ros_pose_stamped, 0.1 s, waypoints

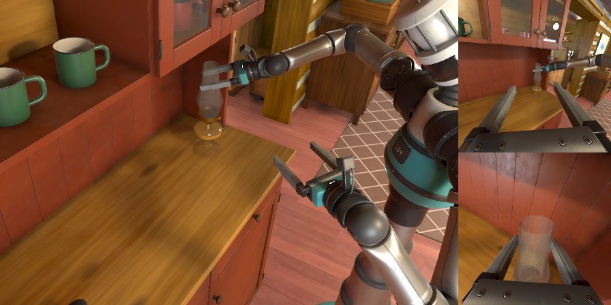R 512 -455 286, 92 -19 -35, -15 -98 16, 65. L 360 70 396, 31 -95 -7, -93 -32 18, 80. Camera 627 775 949, -14 -78 -61, -99 11 8
right_pose: {position: {x: 0.5123, y: -0.4548, z: 0.2864}, orientation: {x: 0.821, y: -0.017, z: 0.560, w: 0.106}}
right_gripper: {position: 0.0648}
left_pose: {position: {x: 0.3596, y: 0.0699, z: 0.3965}, orientation: {x: 0.630, y: -0.372, z: 0.514, w: 0.449}}
left_gripper: {position: 0.0800}

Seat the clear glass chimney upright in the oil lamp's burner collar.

right_pose: {position: {x: 0.5128, y: -0.4605, z: 0.2806}, orientation: {x: 0.822, y: -0.088, z: 0.549, w: 0.125}}
right_gripper: {position: 0.0588}
left_pose: {position: {x: 0.3599, y: 0.0694, z: 0.3964}, orientation: {x: 0.630, y: -0.372, z: 0.514, w: 0.448}}
